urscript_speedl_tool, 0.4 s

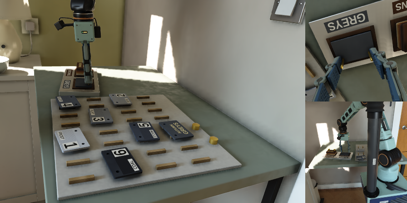R -200 264 861, 8 100 3, -23 -1 97, 63. Base. Camera 319, 4 37 93, 99 -11 0

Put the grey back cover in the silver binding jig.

speedl(in_tool([0.000, -0.001, -0.009, 0.00, 0.00, 0.00]), a=5)
rq_move(148)
set_base([0.000, 0.000, 0.000])
